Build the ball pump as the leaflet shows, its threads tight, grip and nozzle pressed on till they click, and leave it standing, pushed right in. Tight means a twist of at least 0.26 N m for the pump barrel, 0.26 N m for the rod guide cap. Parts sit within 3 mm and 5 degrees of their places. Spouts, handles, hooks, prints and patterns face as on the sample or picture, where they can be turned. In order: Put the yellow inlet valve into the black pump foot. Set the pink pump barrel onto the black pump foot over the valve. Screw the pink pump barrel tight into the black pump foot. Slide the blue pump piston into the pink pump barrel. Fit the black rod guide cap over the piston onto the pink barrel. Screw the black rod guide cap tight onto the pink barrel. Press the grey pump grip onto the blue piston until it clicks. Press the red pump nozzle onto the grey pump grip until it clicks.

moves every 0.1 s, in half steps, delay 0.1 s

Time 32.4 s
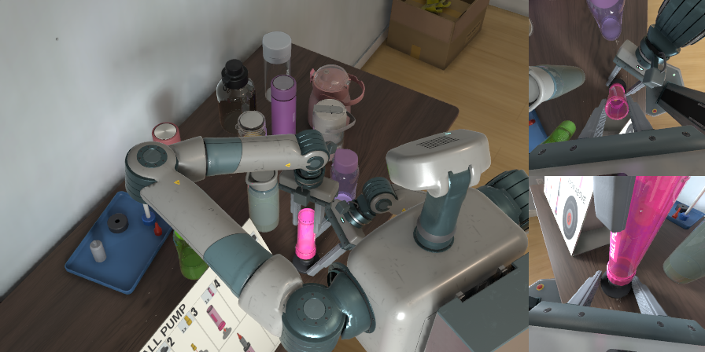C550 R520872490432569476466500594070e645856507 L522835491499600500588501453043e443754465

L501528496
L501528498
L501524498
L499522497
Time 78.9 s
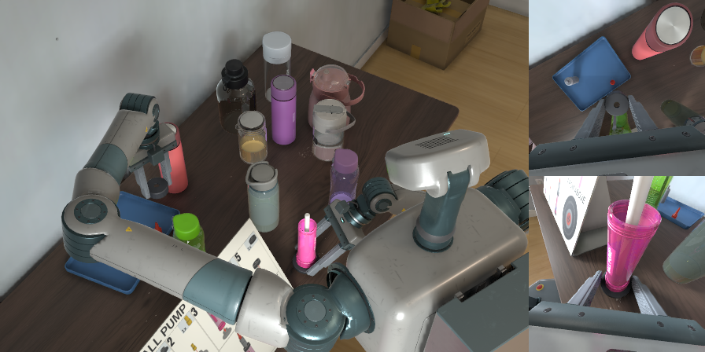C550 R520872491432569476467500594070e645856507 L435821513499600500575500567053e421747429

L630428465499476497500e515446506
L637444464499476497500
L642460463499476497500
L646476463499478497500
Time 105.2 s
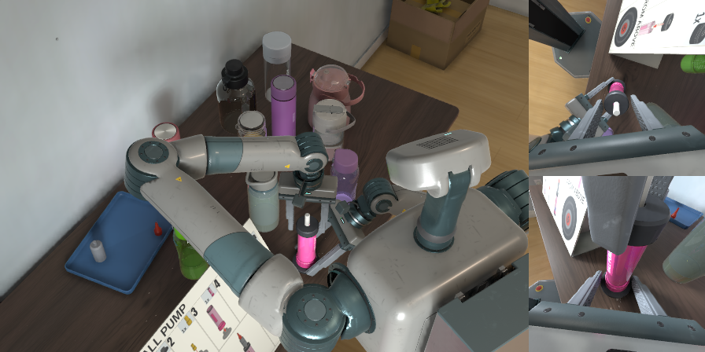C550 R520872490432569476467500594070e645856507 L522837491500600499401500514065e444750465

L501498496500496500500
L501498496502458501500
L501498498502414501500
L501498498500380500500e502496501
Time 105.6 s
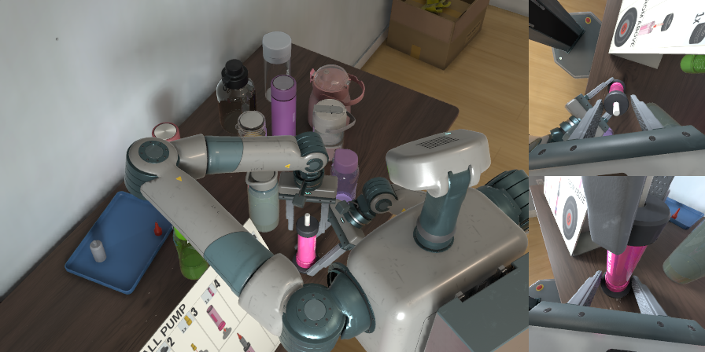C550 R520872491432569476466500594070e645856507 L522837491500600499400500510065e444750465

L501498498500364500500
L501500498500360500500
L501500498500358500500e499492497
L501500498500358500500
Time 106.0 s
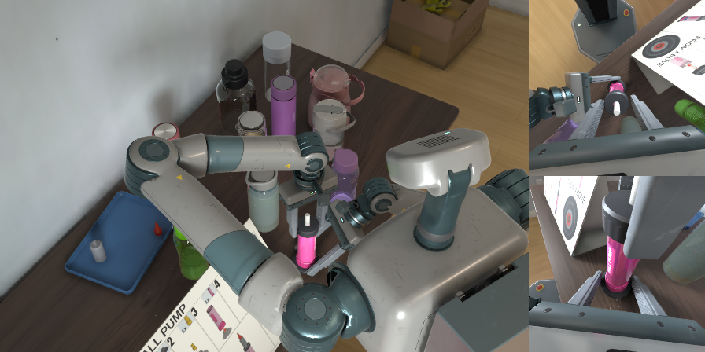C550 R520872491432569476466500594070e645855507 L522837491500600500423500437065e444749465

L501498498500364500500
L501498498500400500500
hold
hold
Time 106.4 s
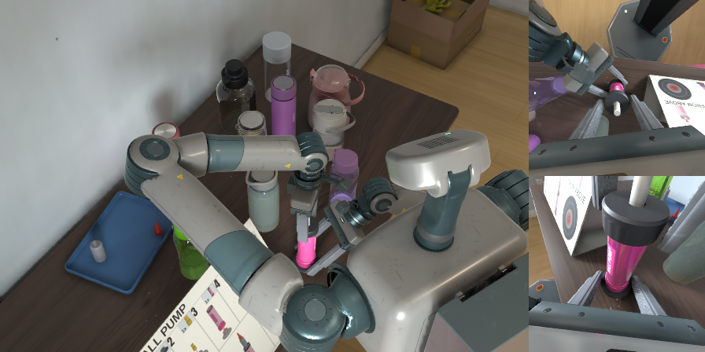C550 R520872491432569476466500594070e645856507 L522837491500600499480499402065e444748465

hold
hold
hold
L501478498500498500500
L499454497501496498500
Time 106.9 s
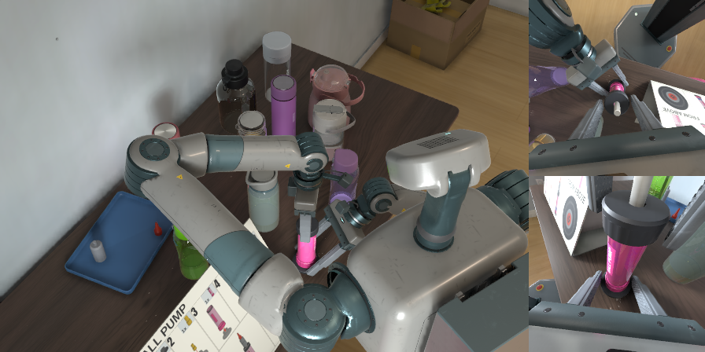C550 R520872491432569476466500594070e645856507 L522837491500600499485499401065e444748465

L494416500501492496500e487446472
L484392498500486494500e480434456
L458380504501476492500e458434429
L431384506500468489500e441450407
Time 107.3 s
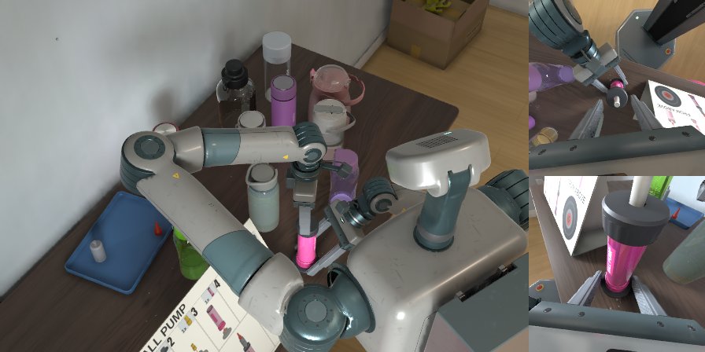C550 R520872491432569476466500594070e645856507 L521826491502600500489500401065e443742461

L405396509501460485500e427468387
L391408511502456484500e424480378
L379426510504454484500
L369444507504452484500
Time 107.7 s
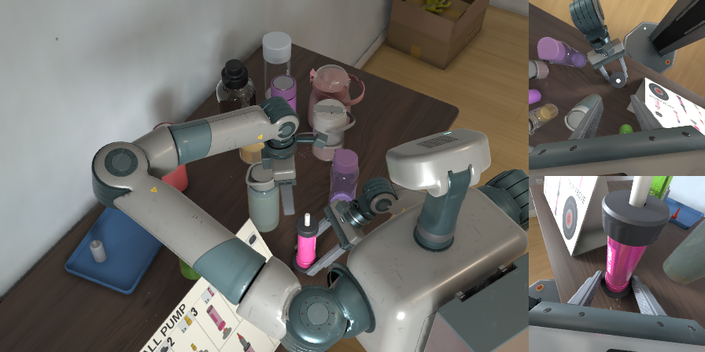C550 R520872491432569476466500594070e645856507 L506808493510599502511501401065e429734440

L362468504506452485500
L359488501507452486500
L357504500509454488500
L355512499509454488500e457542381
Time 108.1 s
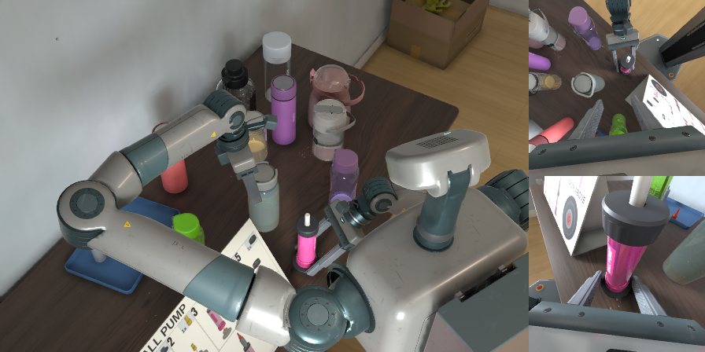C550 R520872491432569476466500594070e645856507 L484802494517598509537501407065e419740419

L355516499509454488500
L353520499511454489500
L354520497511454489500
L353520499511456489500
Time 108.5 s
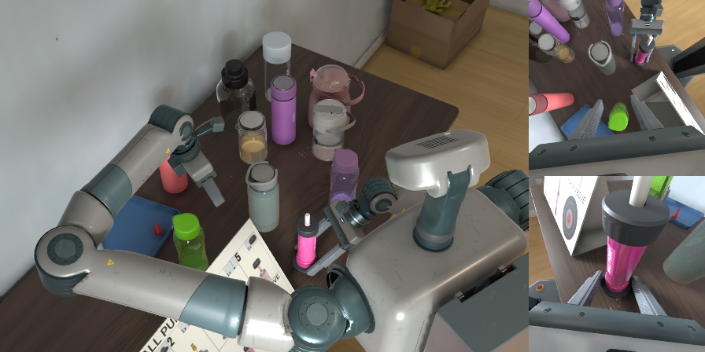C550 R520872491432569476466500594070e645856507 L461805494521596518559502420065e414747401

L356522497511456489500
L355526499511454489500e492532429
L359536501512452490500
L361546501512452492461
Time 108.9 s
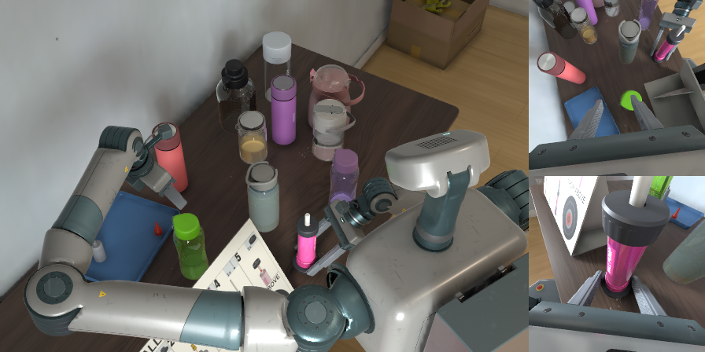C550 R520872491432569476466500594070e645856507 L437809494522593529578501437065e412753389

L365560501514452492500
L369570502513452494500
L378582501515452495500
L385592504515454495500
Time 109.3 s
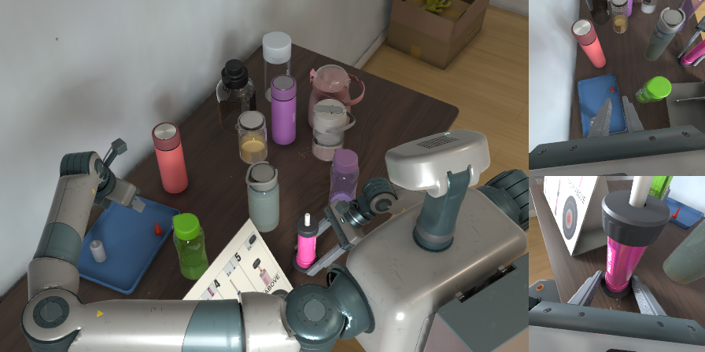C550 R520872491432569476466500594070e645856507 L416819495518590541591500459026e412760382

L392600504516454497500
L396602504516454497500e499540487
L405598503515456499500e501534492
L416590503513460499500
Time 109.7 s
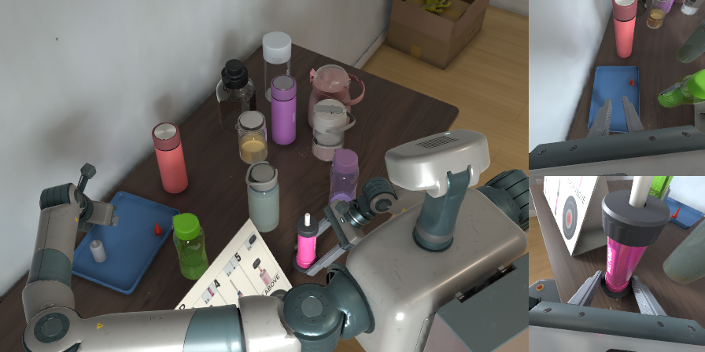C550 R520872491432569476466500594070e645856507 L398835496509586551599500484026e412766379

L439578503511468500500
L463562501509476499500
L485538501506484500500
L497518501504492501500
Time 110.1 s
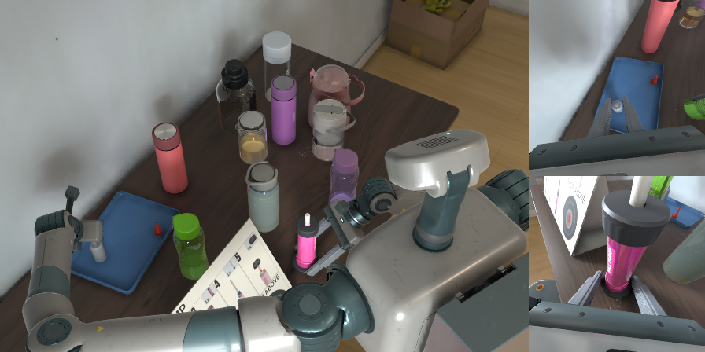C550 R520872491432569476466500594070e645855507 L388847496501583556600499500026e412770379

L502504501
hold
hold
hold
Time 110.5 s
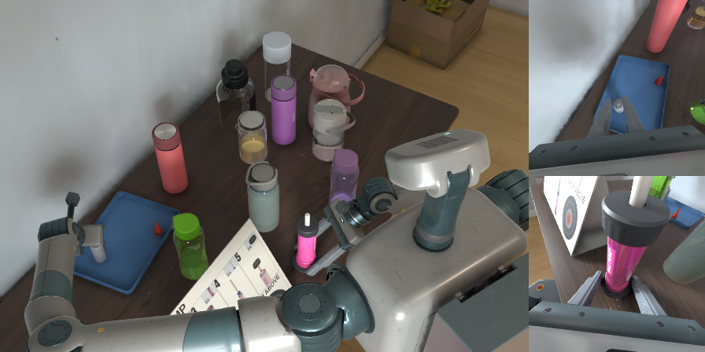C550 R520872491432569476466500594070e645855507 L387849496498582557600500503026e412771378

hold
hold
hold
L504496501
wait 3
L503496499
hold
hold
L502512505
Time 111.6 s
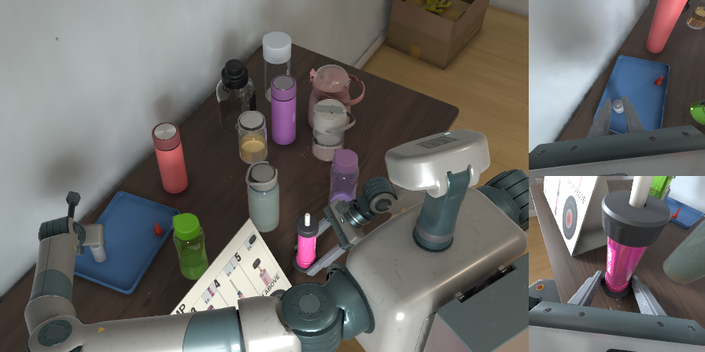C550 R520872490432569476466500594070e645855507 L388849496498582557600500503026e412771379

L503526510
L503538514
L503538514
L503526510
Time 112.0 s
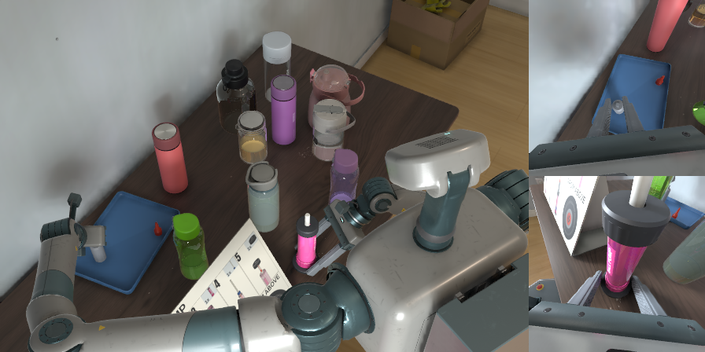C550 R520872490432569476466500594070e645856507 L388853498498582557600500503026e412773381

L502514505
hold
hold
hold
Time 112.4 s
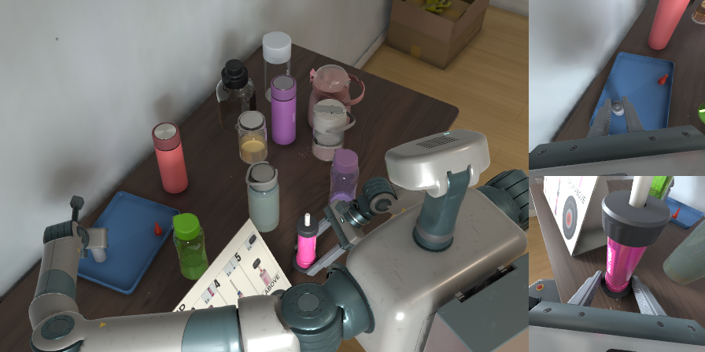C550 R520872490432569476466500594070e645856507 L388856499498582557600500503026e412774382

L503496499500500500474
hold
hold
hold
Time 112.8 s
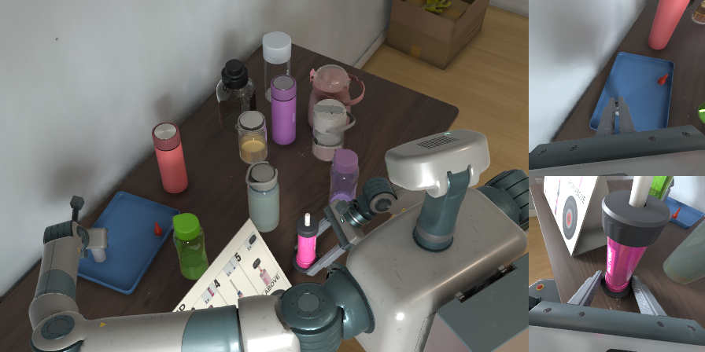C550 R520872490432569476466500594070e645855507 L388856499498582557600500503008e412774382

hold
L502498501
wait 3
L503476499
L507452498500502500500
L528418500500510500500
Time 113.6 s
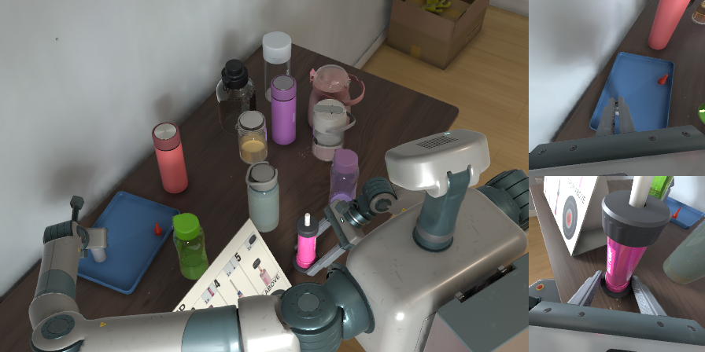C550 R520872490432569476466500594070e645855507 L388856499498582557600500503008e412774382

L552398503500518500500
L576386503500526500500e499460485
L590382504500530500500
L599380503500532500500
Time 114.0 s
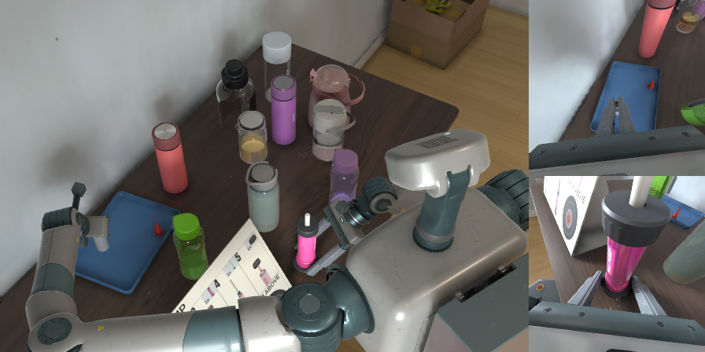C550 R520872490432569476466500594070e645855507 L395840499503582557600500494008e412767378

L603382504501532498500
L606382503501534498500
L606384503499534497500
L611388501498534499500e501460515
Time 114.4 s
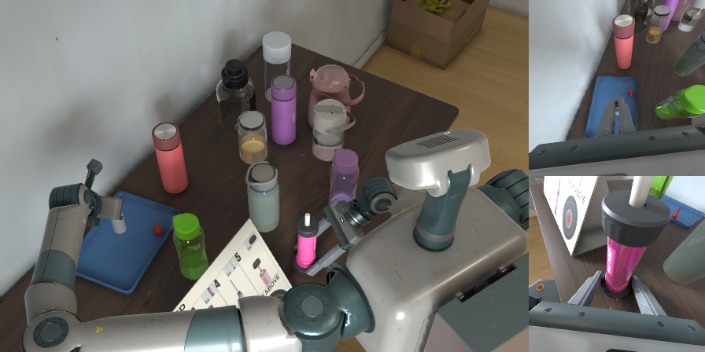C550 R520872490432569476466500594070e645855507 L411821500514582556597500477008e412762377

L617392501500534500500
L626404500500536500500
L634416497500536500500
L641434495500536500500
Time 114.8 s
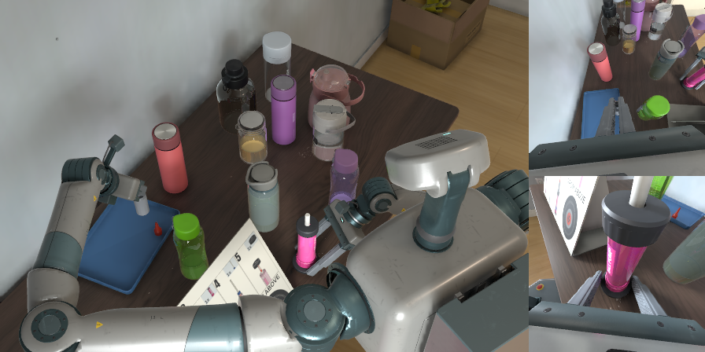C550 R520872490432569476466500594070e645856507 L429805500524582552591500459008e412756380

L648450493500536500500
L653468491500536500500e500480540
L655480490501536498500e501480548
L657490486501534498500
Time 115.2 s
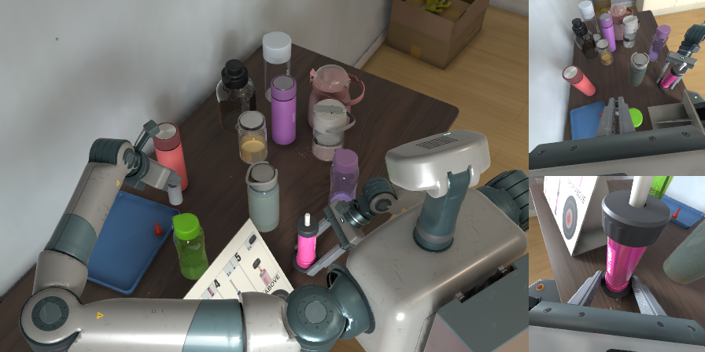C550 R520872490432569476466500594070e645856507 L449797499532582547583500444008e412754384

L657498486499534497500
L657500486498534499500
L657502486500534500500
L655504485500532500500e510480583
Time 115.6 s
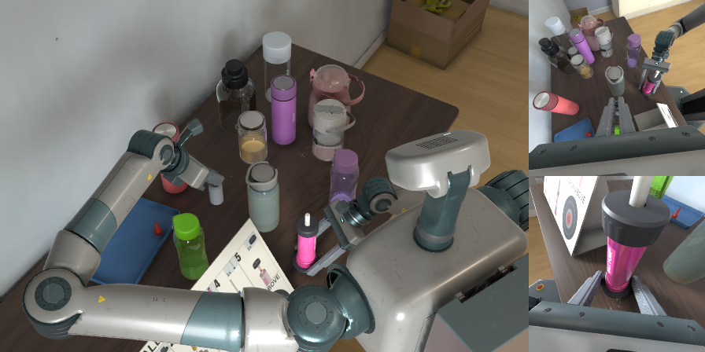C550 R520872490432569476466500594070e645856507 L477797497541582539569500428008e413750396

L656506483501532498500e514480588
L654506483501532498500e519478597
L654508483501534498500e526480608
L647508484501532498500
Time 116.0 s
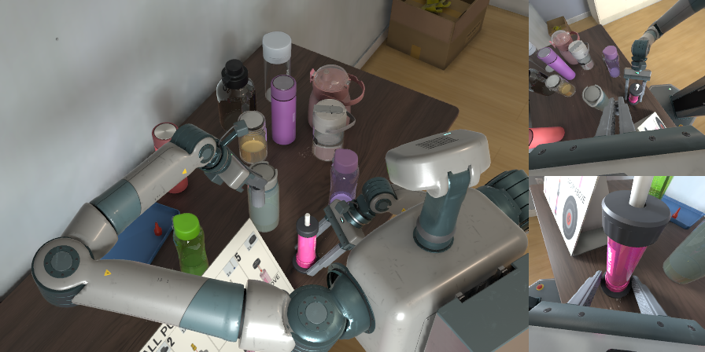C550 R520872490432569476466500594070e645856507 L501798495547582532555500417008e415746411

L636512485500530500500
L603520487501524498500
L567528491500520500500
L534524494
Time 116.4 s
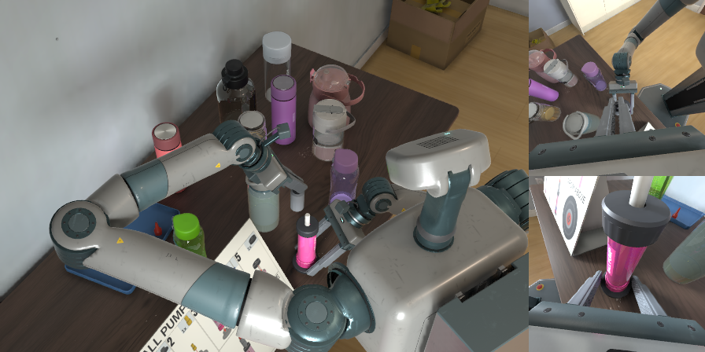C550 R520872490432569476466500594070e645856507 L522800493552582524541500409008e420745426

hold
hold
hold
hold
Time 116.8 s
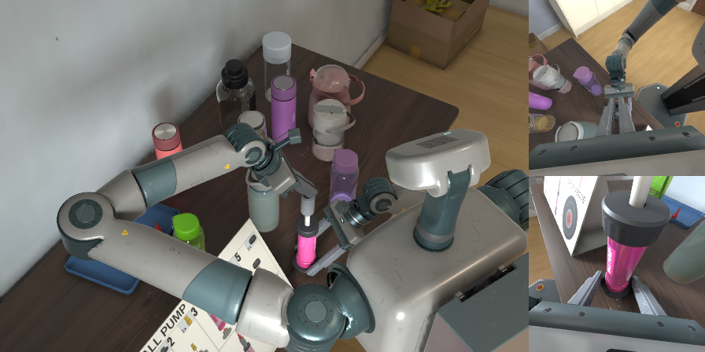C550 R520872490432569476466500594070e645856507 L524803492553582522538500407008e420746428

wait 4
L501500498
hold
hold
L501508498
L501518496
L501524496
L501528496
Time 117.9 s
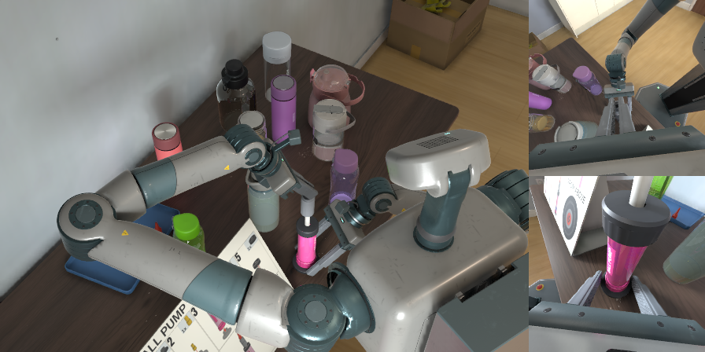C550 R520872490432569476466500594070e645856507 L524804492553582522538500407008e420747428

L501532498
L503536499
L503538499
L503536499e497518503
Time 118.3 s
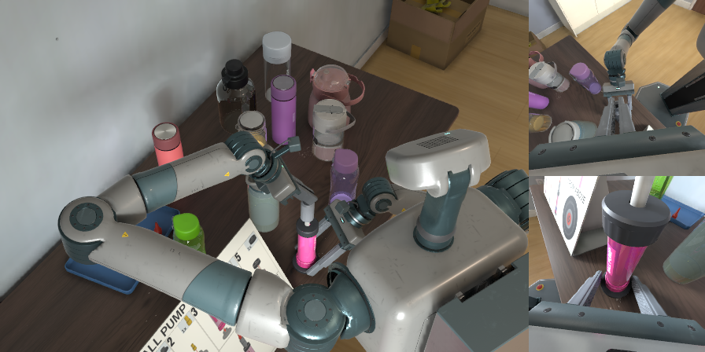C550 R520872490432569476466500594070e645856507 L524810492553582522538500407008e420752428

L501526498
hold
hold
hold
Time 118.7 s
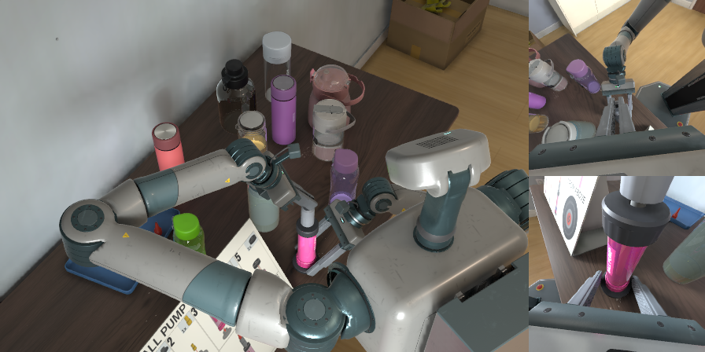C550 R520872490432569476466500594070e645856507 L524814492553582522538500407008e419753428

L501514498
L501524498
L501534498
L501542498
L501548498
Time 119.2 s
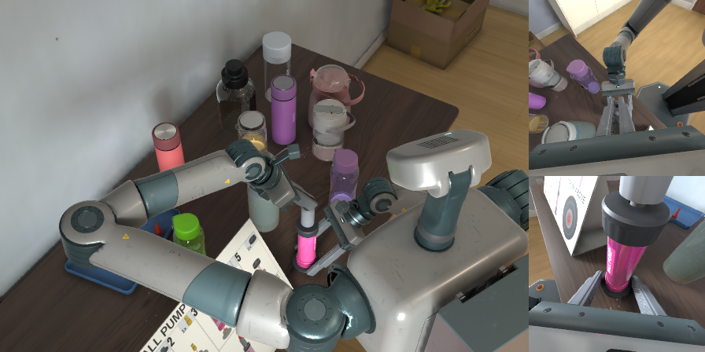C550 R520872490432569476466500594070e645855507 L524814492554581522538500407008e419754428

L501554498
L500556500
L500560500
R499500502500500500500 L499500502500500500500
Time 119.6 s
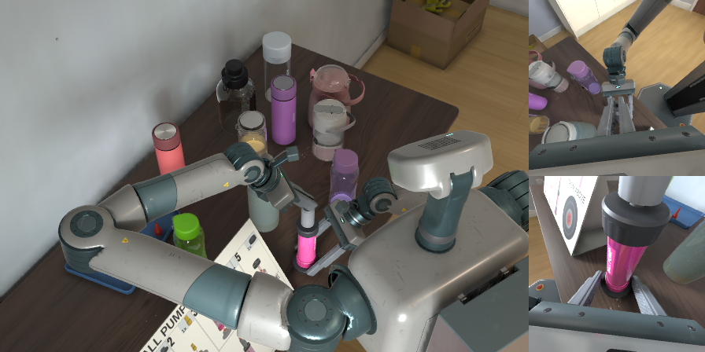C550 R520872490432569476466500594070e645855507 L524814492555580524538501407008e419755427

hold
hold
hold
hold
